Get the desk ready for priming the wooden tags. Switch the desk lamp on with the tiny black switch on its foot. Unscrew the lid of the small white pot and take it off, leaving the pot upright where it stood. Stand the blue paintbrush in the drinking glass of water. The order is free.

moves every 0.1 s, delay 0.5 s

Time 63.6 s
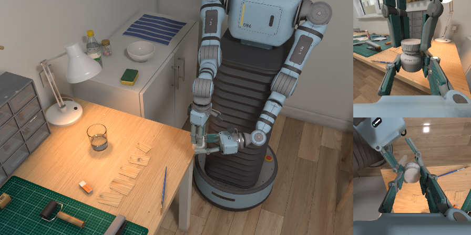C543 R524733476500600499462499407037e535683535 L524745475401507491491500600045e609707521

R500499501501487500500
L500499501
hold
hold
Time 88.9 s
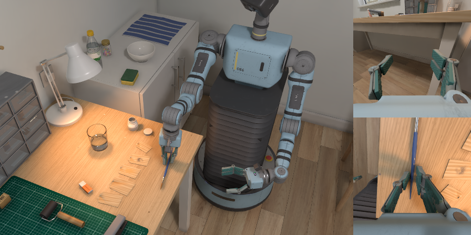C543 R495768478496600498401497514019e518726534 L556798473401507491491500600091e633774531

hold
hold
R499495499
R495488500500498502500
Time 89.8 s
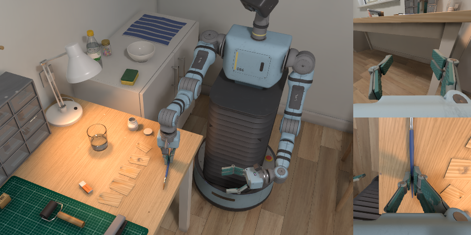C543 R495768478500600500401500515006e516720534 L556798473401507491491500600091e633774531

R452463523513488525500
R454463526514490525500
R456462529516493525500
R459463530518495524500
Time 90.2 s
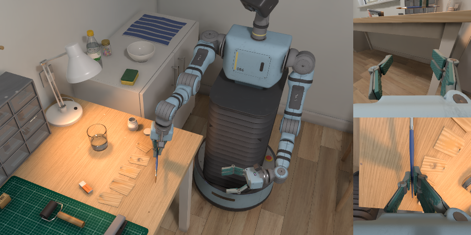C543 R481758482480598506402480499006e515714533 L556798473401507491491500600091e633774531

R460462532519495524500
R460462534521496523500
R461464535523497521500
R460469534526497519500
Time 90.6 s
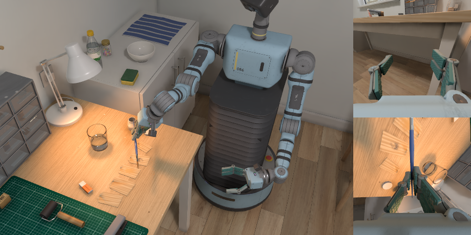C543 R463744489450585513414453479006e513717534 L556798473401507491491500600091e633774531

R460473533527496516500
R467482524522496511500
R477491515516496507500
R489497507509497504500
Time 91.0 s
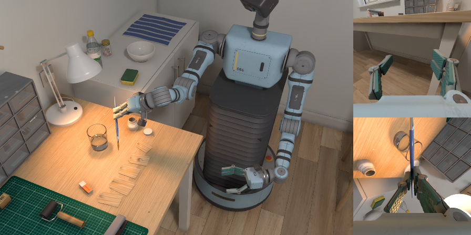C543 R443726504421555527439435455006e511723537 L556798473401507491491500600091e633774531

hold
hold
hold
R499505498
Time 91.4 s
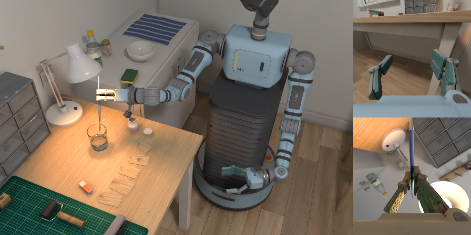C543 R427715517411526536455444430006e504729542 L556798473401507491491500600091e633774531

R499512497501500500500
R499523494503500500500
R500531492503500499500
R500535491503499499500
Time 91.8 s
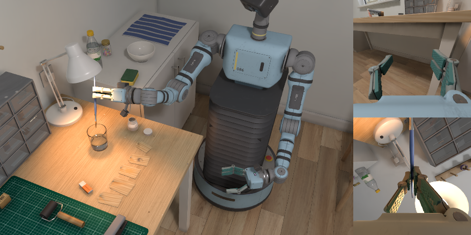C543 R424714519409520536459448425006e503732544 L556798473401507491491500600091e633774531

R499533491503499499500
R499527492503500499500
R500521494502500499500
R500513496501499499500
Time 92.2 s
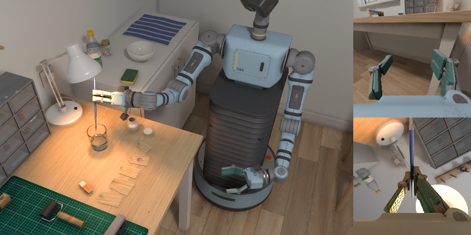C543 R424719517409519537459449424006e504733544 L556798473401507491491500600091e633774531

R500508498
hold
R500501500
hold
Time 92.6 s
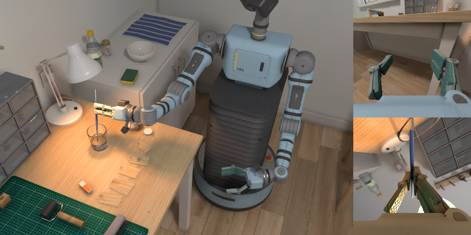C543 R424733514409517538459453422006e505734543 L556798473401507491491500600091e633774531

hold
R500500500500500500540
R500500500500500500540
R500500500500500500540
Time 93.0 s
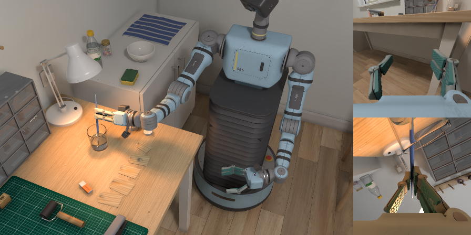C543 R424737513409517537459454421006e506734543 L556798473401507491491500600091e633774531

R500500500500500500532
hold
hold
R504499499500500500503
R510498497
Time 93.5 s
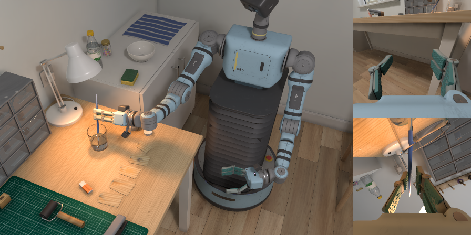C543 R424737513409518537459454421018e506734543 L556798473401507491491500600091e633774531

R519495492500500500510
R531491487
R538486484501501500515
R539482484
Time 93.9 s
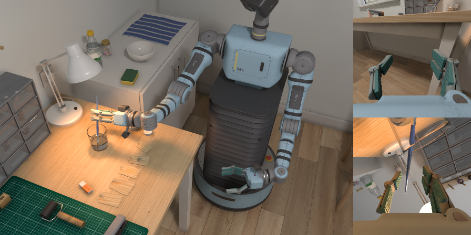C543 R424737512409518537459454421052e506734543 L556798473401507491491500600091e633774531

R533482487500500501509
R522487492
R512493496
hold
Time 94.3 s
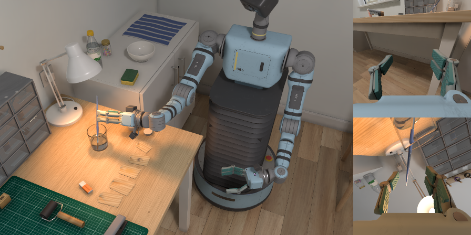C543 R434735508409518537459454421066e510736541 L556798473401507491491500600091e633774531

hold
R500500500
hold
hold
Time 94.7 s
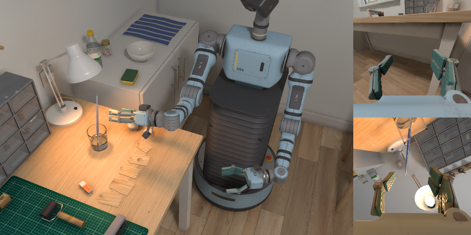C543 R446728503409517537460454421080e518734537 L556798473401507491491500600091e633774531

hold
hold
hold
hold
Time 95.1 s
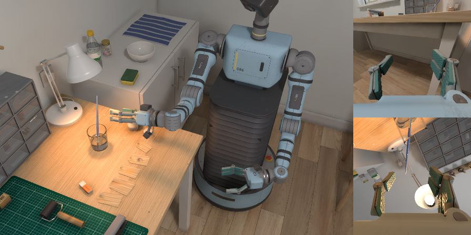C543 R446728503409517537459454421080e519734537 L556798473401507491491500600091e633774531

hold
hold
hold
hold
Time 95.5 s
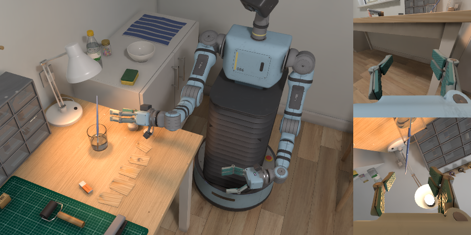C543 R446728503409517537459454421080e519733537 L556798473401507491491500600091e633774531

done
